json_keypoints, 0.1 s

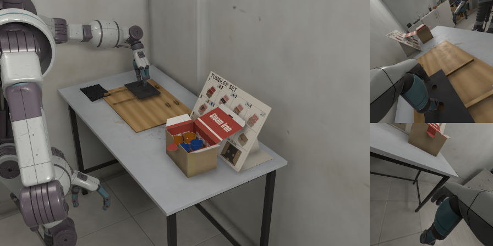R 170 -189 685, 0 1 -100, 91 -42 0, 97, tips 22 -1 153, 30 117 154, 6 117 154. L 643 545 800, -1 -1 -100, -13 99 -1, 26, tips 21 -26 153, 22 -90 155, 8 -54 93. Base. Camera -42 -1665 1926, 33 79 -52, 92 -40 -1
{"right": {"points": [170.3, -190.2, 804.7, 117.3, -164.5, 684.8, 223.6, -214.2, 684.7], "thumb": [21.7, -1.0, 153.2], "index": [29.8, 116.5, 154.5], "middle": [5.9, 117.0, 154.4]}, "left": {"points": [644.2, 546.5, 919.8, 640.2, 568.3, 799.7, 646.2, 522.5, 800.0], "thumb": [21.1, -25.8, 153.3], "index": [22.1, -90.2, 154.9], "middle": [8.2, -54.5, 92.7]}, "base": [0.0, 0.0, 0.000]}

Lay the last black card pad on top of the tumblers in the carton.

{"right": {"points": [170.0, -190.3, 804.6, 116.9, -164.5, 684.7, 223.6, -214.4, 684.5], "index": [29.7, 116.2, 154.7], "middle": [5.9, 117.1, 154.4]}, "left": {"points": [643.9, 545.5, 912.8, 639.8, 567.5, 792.7, 645.8, 521.6, 793.0], "thumb": [21.2, -25.5, 153.3], "index": [22.0, -90.5, 154.8], "middle": [8.1, -54.5, 92.6]}}
